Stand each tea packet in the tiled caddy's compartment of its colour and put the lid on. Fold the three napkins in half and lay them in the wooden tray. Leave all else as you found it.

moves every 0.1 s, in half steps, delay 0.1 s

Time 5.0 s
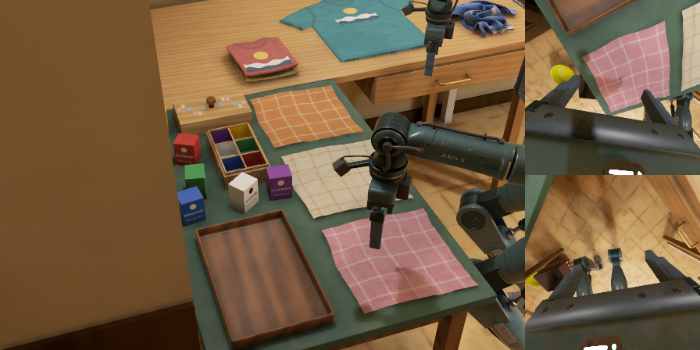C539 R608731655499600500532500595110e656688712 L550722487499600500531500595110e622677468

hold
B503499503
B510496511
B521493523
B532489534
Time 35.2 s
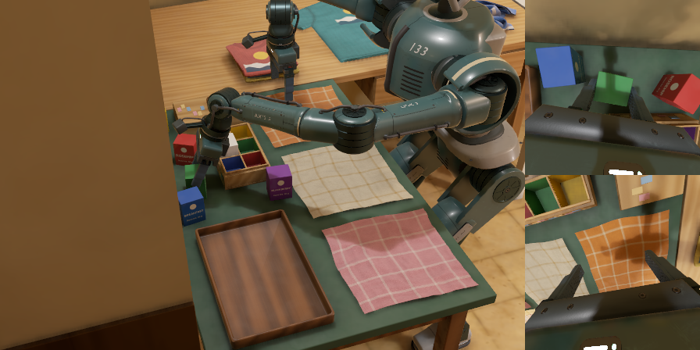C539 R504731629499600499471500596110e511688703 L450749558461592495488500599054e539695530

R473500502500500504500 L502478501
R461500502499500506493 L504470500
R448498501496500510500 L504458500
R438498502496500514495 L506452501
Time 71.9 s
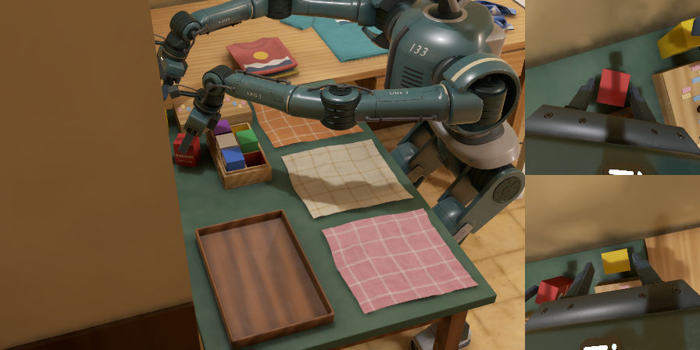C539 R419736629455588485469500595069e503695682 L442747591455589509521500598060e535698553

hold
L500500500500500500497
hold
L500500500500500500497
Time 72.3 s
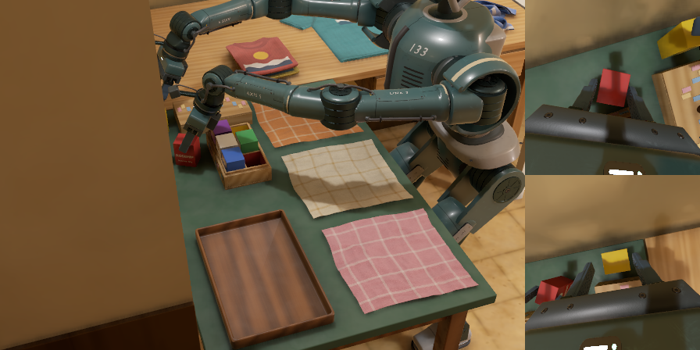C539 R419736629455588485469500595069e503695682 L442747590455589509521500598053e535698553

hold
L500500500500500500497
hold
L500500500500500500497
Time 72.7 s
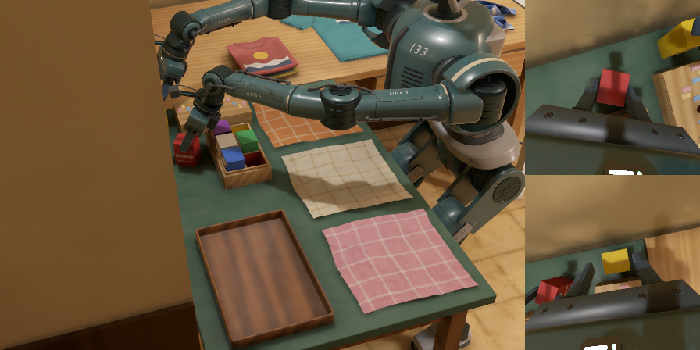C539 R419736629455588485469500595069e503695682 L442747591455589509521500598047e535698553

hold
hold
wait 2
L500492500
L500482500500502500500
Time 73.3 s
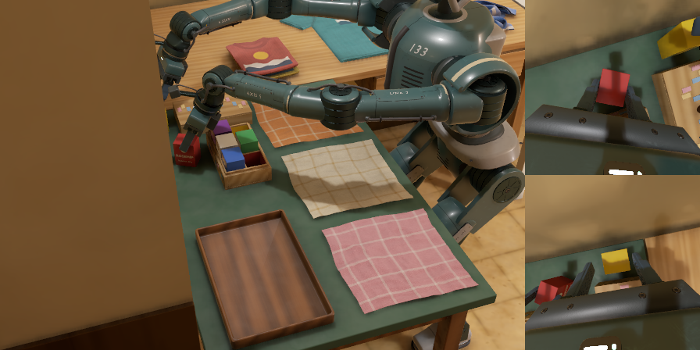C539 R419736629455588485469500595069e503695682 L442747591455589509521500598045e535697553

L503468499499504502500
L504458498499504502500
L502444497500506500500
L504434498500508500500
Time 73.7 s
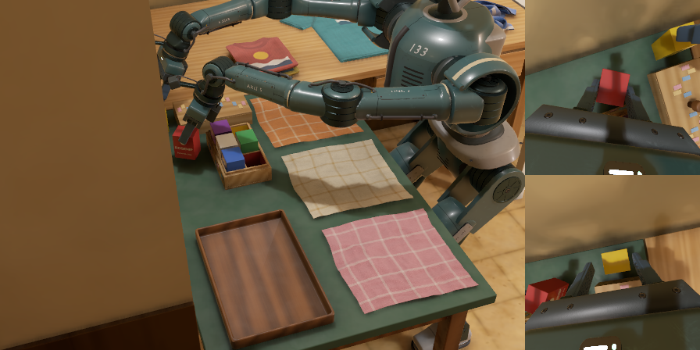C539 R419736629455588485469500595069e503695682 L442738590455589511525501597045e535693552

L512428496498512499500
L521430492498518499500
L532452487500526500500e508472449
L542480486500530500500
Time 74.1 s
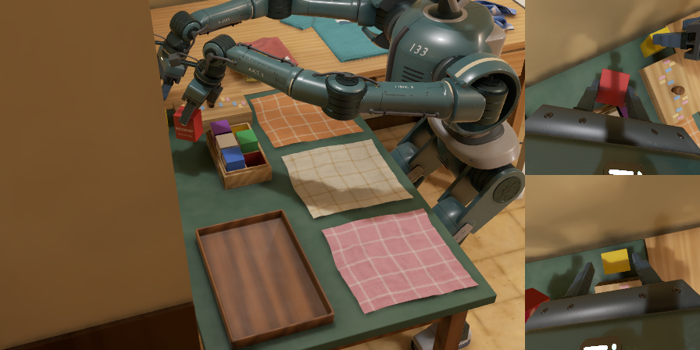C539 R419736629455588485469500595069e503695682 L446724589456589515535501594045e536688549

L548496483501532498500
L552498485501532498500
L553500483500532500500
L550502484500532500500
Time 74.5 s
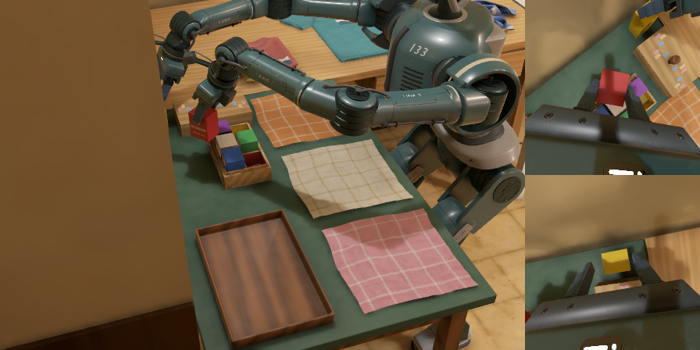C539 R419736629455588485469500595069e503695682 L458723585462589526559502581045e540687530

L548502483499532497500
L550500484499532497500
L550502484500532500500
L550502484500532500500e524508458
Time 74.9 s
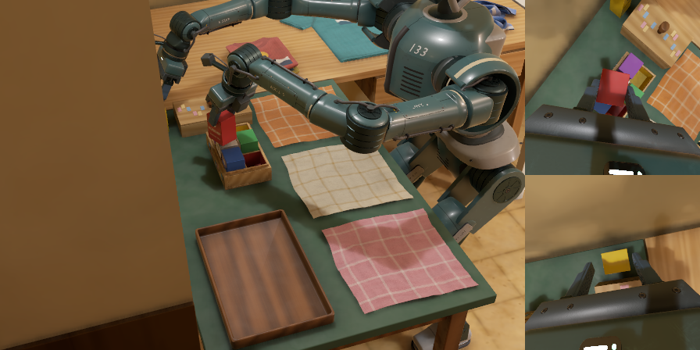C539 R419736629455588485469500595069e503695682 L468723582469589533575502566045e544689522

L550502484499532497500e521502466
L550500484499532497500
L550500484500532500500
L547502485500530500500
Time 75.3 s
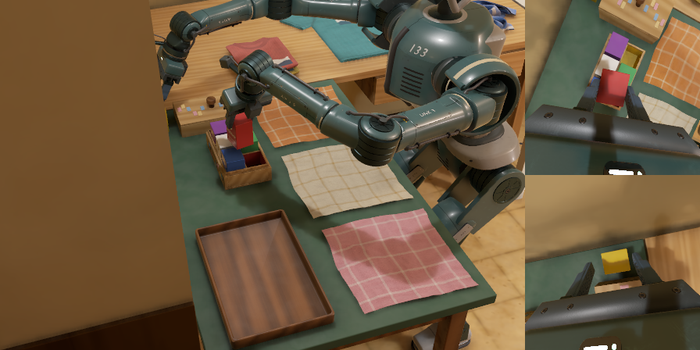C539 R419736629455588485469500595069e503695682 L480723578479589540590502543045e550691512

L536516487498524499500
L525532494499518497500
L510538499501510498500
L498536503
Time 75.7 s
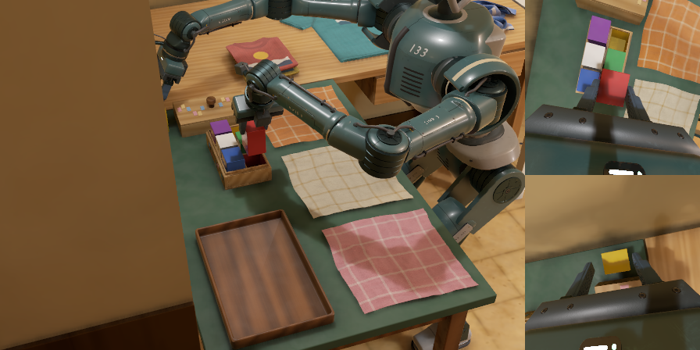C539 R419736629455588485469500595069e503695682 L486729576486589543595501530045e552696508

L494528501
L496518502
L497508501
hold
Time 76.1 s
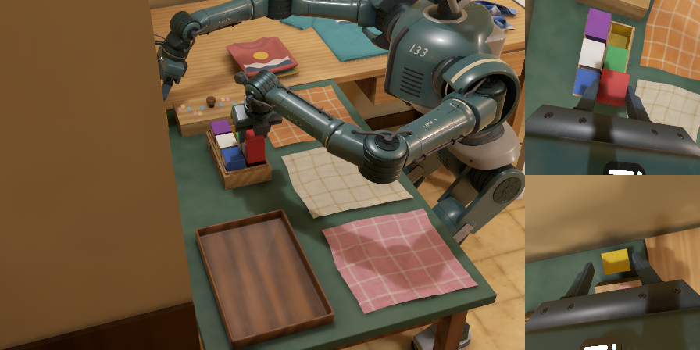C539 R419736629455588485469500595069e503695682 L485734577486589543595501530045e551698509

L500500500
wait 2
L501502498
L501506498
L501508498500502500500
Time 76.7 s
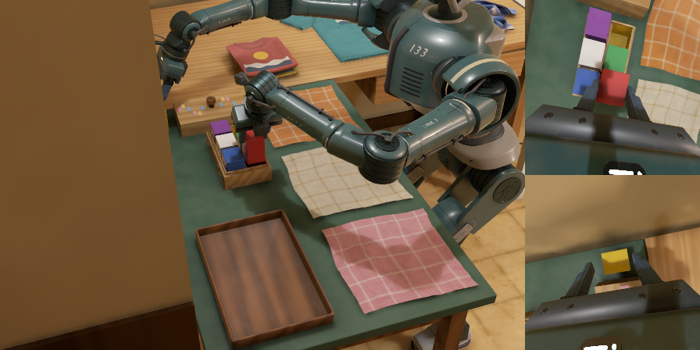C539 R419736629455588485469500595069e503695682 L485734577486589543595501530045e552698509

L501510498
L501512498
L500512500
L500510500
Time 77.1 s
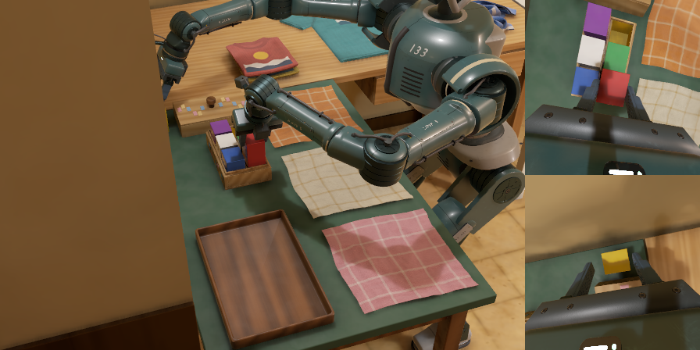C539 R419736629455588485469500595069e503695682 L485737576486589543596501529045e552700508

L500510500
L500510500
L500512500
L500512500
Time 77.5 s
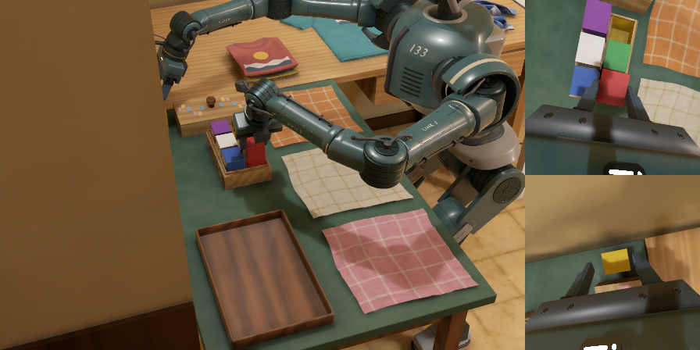C539 R419736629455588485469500595069e503695682 L485739576486589543596501529045e552701508

L500510500
L500508500e501494498
L500506500e500498500
Le500500500
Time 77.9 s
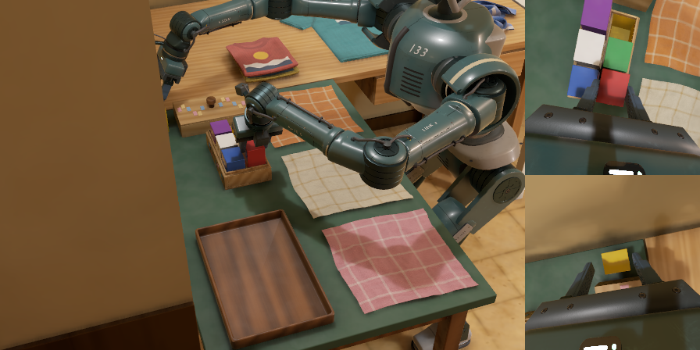C539 R419736629455588485469500595069e503695682 L485741576486589543596501529045e552701508

hold
hold
hold
L500500500500500500510
hold
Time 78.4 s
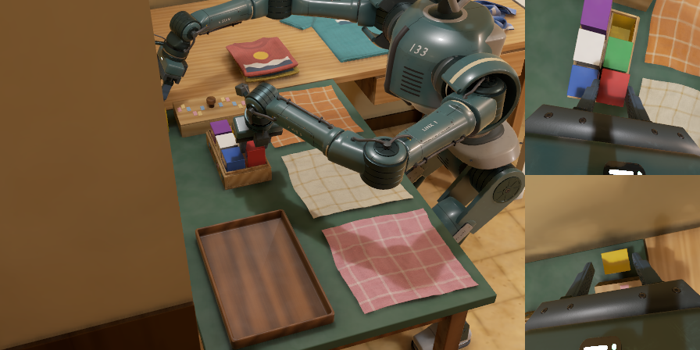C539 R419736629455588485469500595069e503695682 L485741576486589543596501529048e552701508

hold
hold
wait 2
L501492498
L502484497
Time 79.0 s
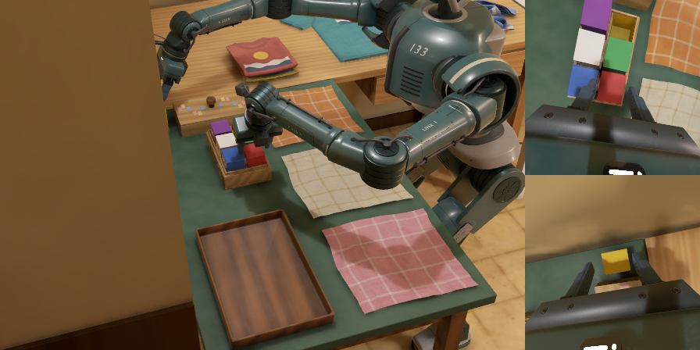C539 R419736629455588485469500595069e503695682 L485741576486589543596501529055e552701508

L504472493
L510464492
L526464488496500500500
L546470483489500498497
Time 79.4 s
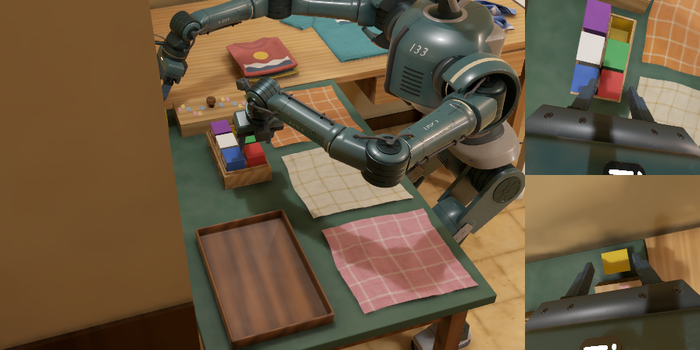C539 R419736629455588485469500595069e503695682 L486736575486589543596501529055e553699507

L563484478484500495500
L573496477483500494500
L576502476481500493500e532478471
L576502476481500493500e529476476
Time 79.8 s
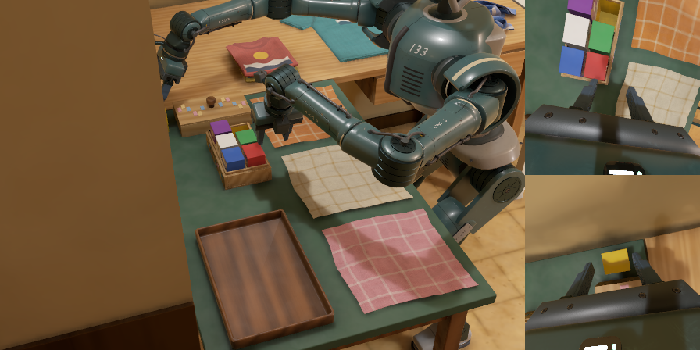C539 R419736629455588485469500595069e503695682 L501732570488594531596502529052e560693500

L579504476481500493500
L577504477481500493497
L569502479483500494500
L558502482485500493500
